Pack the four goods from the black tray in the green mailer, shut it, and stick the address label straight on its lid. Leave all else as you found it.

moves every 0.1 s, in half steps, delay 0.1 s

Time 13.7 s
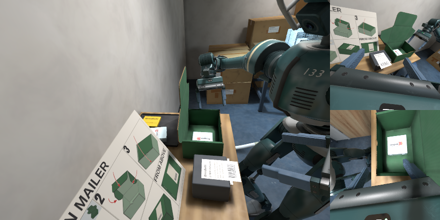C531 R542602417503582443400506504099e574584508 L550572313433531567570498571110e619622279

R512504553505496497500
R512504550505496497500e559342515
R507504565505498497500e566336497
R500502594507506498500e577364483
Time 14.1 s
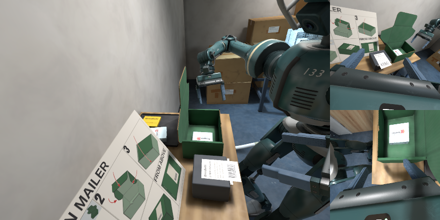C531 R545603428506584446400507500099e588556516 L550572313433531567570498571110e619622279

R488502613511512499500e575406481
R473502615513516501500e554444484
R451502604511516502500
R427498585507514504503
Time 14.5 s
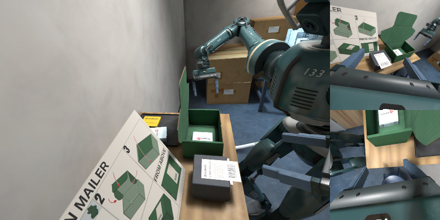C531 R541603451501587452401507510099e603535513 L550572313433531567570498571110e619622279

R407496562502508504500
R392494538498502506500
R400492516496500504500
R425494503496498504500
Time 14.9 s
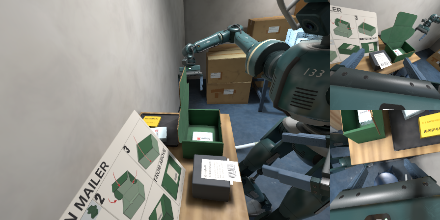C531 R521602462496587452401504515102e595543515 L550572313433532567570498571110e619622279

R442496499495498503500e440656495
R446496498495498503500
R437496484495496503500
R423500464493494499500
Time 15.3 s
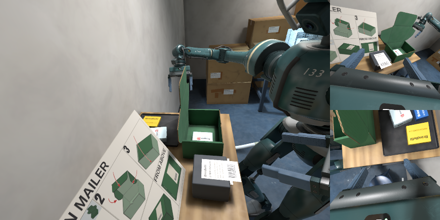C531 R509601462496585448401503513102e582572514 L550572313433532567570498571110e619622279

R416502438491490498500
R421508417494490498500
R433512406499490499500
R444516400500494500500
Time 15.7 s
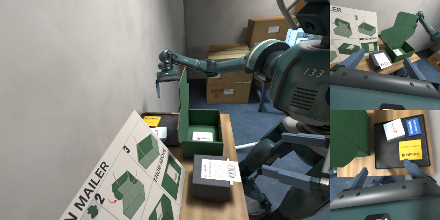C531 R493602448502583444400506506102e561586499 L550572313433532567570498571110e619622279

R450520400500496503500
R454524398503498505500
R457526398505498507500
R461528399505498507500
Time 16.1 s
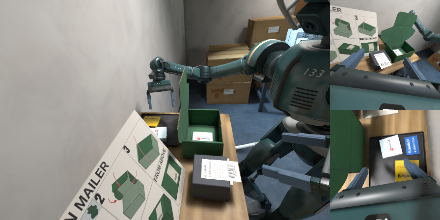C531 R483607426502584445400504502102e547589484 L550572313433532567570498571110e619622279

R466530411503498505500
R477528439
R487522464500500503500
R494510486
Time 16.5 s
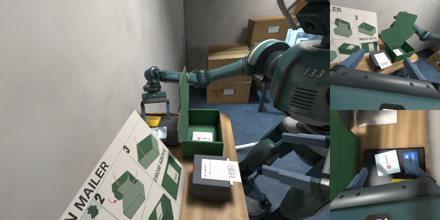C531 R477613410500585447400501501102e540591472 L550572313433532567570498571110e619622279

hold
hold
hold
hold
R500516500500500500497
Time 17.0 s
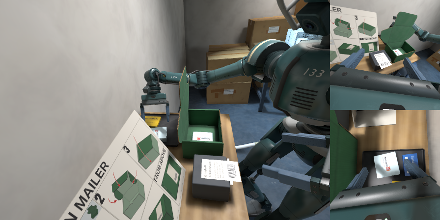C531 R477614409500585447400500501102e540591471 L550572313433532567570498571110e619622279

R503534500
R503546500
R501546501
R500542500
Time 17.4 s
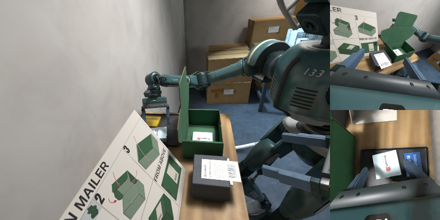C531 R477619409500585447400500501099e541594471 L550572313433532567570498571110e619622279

R500540500
R499534499
R500528500e505516494
R500516500
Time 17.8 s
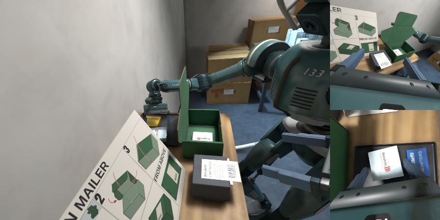C531 R477628409500585447400500501099e543597471 L550572313433532567570498571110e619622279

hold
hold
R500500500500500500497
R500500500500500500497
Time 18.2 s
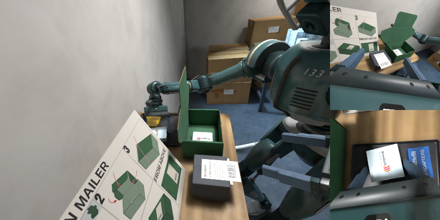C531 R477630409500585447400500501099e543598471 L550572313433532567570498571110e619622279

R500500500500500500497
hold
R500500500500500500497
hold
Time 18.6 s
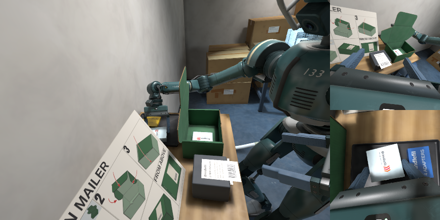C531 R477630409500585447400500501093e543598471 L550572313433532567570498571110e619622279

R500500500500500500497
hold
R500500500500500500497
hold
R500500500500500500497
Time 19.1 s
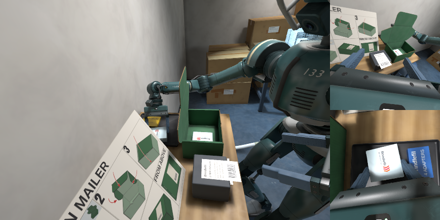C531 R477630409500585447400500501086e543598471 L550572313433532567570498571110e619622279

R500500500500500500497
R500500500500500500497
R500500500500500500497
R500500500500500500497
R500496500500500500497
R500484500500500500497
R501466501499500501497
R511444518497502503497
R522430538496506504497
